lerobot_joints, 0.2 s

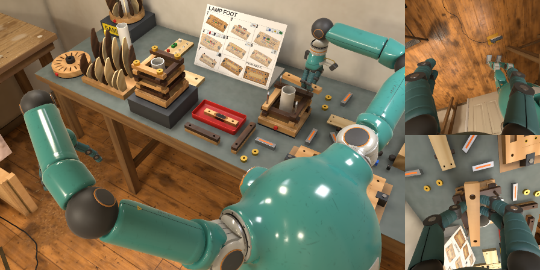R joints 96 100 -76 101 107 -94 -80, 406 -446 220, -1 0 -100, -23 97 0, 18, tips 0 -17 145, 12 18 146, -12 18 146. L joints -7 137 19 77 136 -95 93, 401 457 358, 0 -1 -100, 0 -100 1, 126, tips 0 75 145, 12 -74 147, -12 -74 147. Torso joints 472. Base. Camera -316 449 1112, 60 -34 -73, -53 -84 -5
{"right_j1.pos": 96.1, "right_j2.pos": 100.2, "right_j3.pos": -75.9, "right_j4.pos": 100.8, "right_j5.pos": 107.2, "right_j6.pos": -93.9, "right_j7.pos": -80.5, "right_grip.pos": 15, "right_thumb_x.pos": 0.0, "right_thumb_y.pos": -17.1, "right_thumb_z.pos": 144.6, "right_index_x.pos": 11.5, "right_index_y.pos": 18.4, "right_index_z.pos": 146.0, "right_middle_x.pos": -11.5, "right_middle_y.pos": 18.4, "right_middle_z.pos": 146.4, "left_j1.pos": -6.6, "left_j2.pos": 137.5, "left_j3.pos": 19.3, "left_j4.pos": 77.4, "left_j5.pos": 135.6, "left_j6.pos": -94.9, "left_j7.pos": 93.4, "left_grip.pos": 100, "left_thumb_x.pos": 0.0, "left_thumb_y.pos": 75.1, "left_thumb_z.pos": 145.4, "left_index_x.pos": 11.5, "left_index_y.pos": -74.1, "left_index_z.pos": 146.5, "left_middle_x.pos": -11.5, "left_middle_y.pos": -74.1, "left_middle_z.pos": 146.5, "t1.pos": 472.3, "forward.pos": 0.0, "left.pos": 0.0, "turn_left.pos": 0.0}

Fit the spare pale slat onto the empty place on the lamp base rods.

{"right_j1.pos": 96.4, "right_j2.pos": 95.2, "right_j3.pos": -74.3, "right_j4.pos": 102.0, "right_j5.pos": 106.8, "right_j6.pos": -93.9, "right_j7.pos": -82.0, "right_grip.pos": 3, "right_thumb_x.pos": 0.0, "right_thumb_y.pos": 0.5, "right_thumb_z.pos": 137.8, "right_index_x.pos": 11.5, "right_index_y.pos": 4.6, "right_index_z.pos": 141.0, "right_middle_x.pos": -11.5, "right_middle_y.pos": 3.6, "right_middle_z.pos": 141.2, "left_j1.pos": -6.4, "left_j2.pos": 137.4, "left_j3.pos": 19.3, "left_j4.pos": 77.5, "left_j5.pos": 135.5, "left_j6.pos": -94.9, "left_j7.pos": 93.5, "left_grip.pos": 100, "left_thumb_x.pos": 0.0, "left_thumb_y.pos": 75.1, "left_thumb_z.pos": 145.4, "left_index_x.pos": 11.5, "left_index_y.pos": -74.1, "left_index_z.pos": 146.5, "left_middle_x.pos": -11.5, "left_middle_y.pos": -74.1, "left_middle_z.pos": 146.5, "t1.pos": 472.2, "forward.pos": -0.1, "left.pos": 0.1, "turn_left.pos": 0.0}
